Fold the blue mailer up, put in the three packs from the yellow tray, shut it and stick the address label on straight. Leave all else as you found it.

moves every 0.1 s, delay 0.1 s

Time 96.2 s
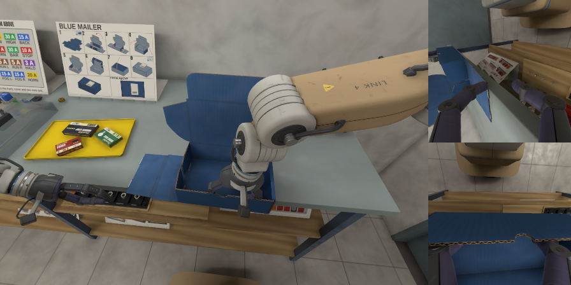C546 R512610308487599507401487511065t500459646i500541647e571520298 L423617313582557505443582506036t500527646i500474647e362540262 E506547

R503500505502500499500
R508501518506501498500
R511501527509501497500
R512502529510501497500
R510505524508501498500
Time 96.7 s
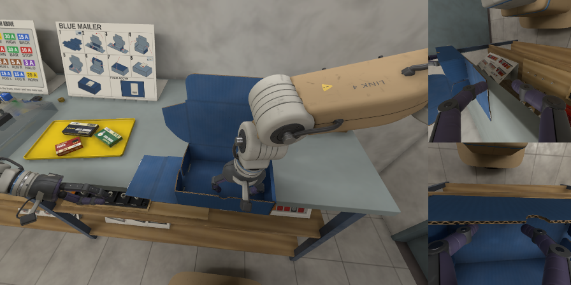C546 R515611316490598515401489511065t500459646i500541647e571520297 L423617313582557505443582506036t500527646i500474647e361539261 E506547

R506508515505501499500
R503511506503500499500
R501513501
R501512500
R501511500
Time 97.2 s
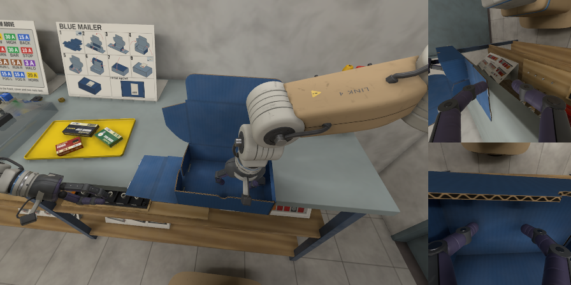C546 R517614323494597522401492511064t500460645i500541647e569522299 L423617313582557505443582506036t500527646i500474647e362540263 E506547

hold
Rt500498502
Rt500498503
Rt500497503
Rt500497503
